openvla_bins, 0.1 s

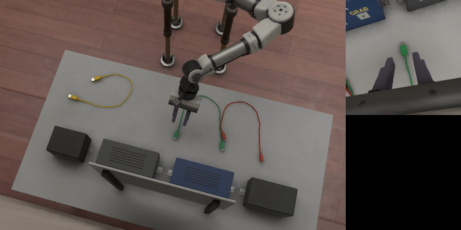R 26 21 1490, -20 77 60, -95 -31 8, 34. Base. Camera 1509, -1 -30 -95

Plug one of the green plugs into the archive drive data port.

127 135 135 128 128 128 78 128 128 128
